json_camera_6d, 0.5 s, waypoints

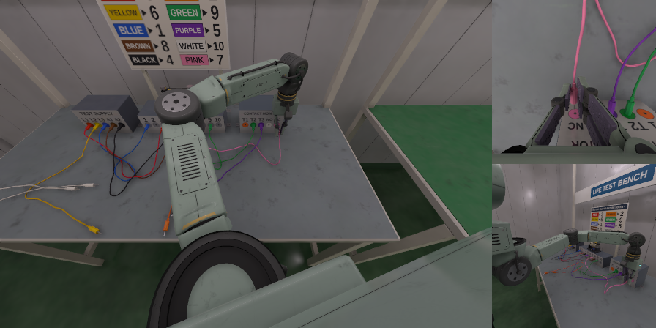R 142 -142 693, 0 61 79, -100 0 0, 11. Base. Head -18 52. Camera 524, 0 -62 -79
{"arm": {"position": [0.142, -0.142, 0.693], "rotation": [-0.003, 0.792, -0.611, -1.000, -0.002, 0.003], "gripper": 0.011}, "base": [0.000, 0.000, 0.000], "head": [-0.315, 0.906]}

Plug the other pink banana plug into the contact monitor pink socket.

{"arm": {"position": [0.139, -0.145, 0.701], "rotation": [-0.002, 0.799, -0.601, -1.000, -0.001, 0.001], "gripper": 0.000}, "base": [0.000, 0.000, 0.000], "head": [-0.315, 0.906]}
